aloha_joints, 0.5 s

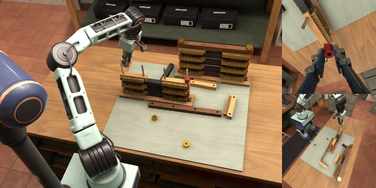R joints -43 51 -72 85 65 85 69, 587 91 1107, 6 28 -96, -98 22 1, 22. Torso joints 429. Base. Camera -403 -382 2131, 60 26 -76, 27 -96 -11
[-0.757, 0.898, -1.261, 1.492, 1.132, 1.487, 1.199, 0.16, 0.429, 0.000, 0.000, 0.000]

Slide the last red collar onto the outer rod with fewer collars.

[-0.792, 0.898, -1.267, 1.457, 1.151, 1.472, 1.347, 0.00, 0.429, 0.000, 0.000, 0.000]
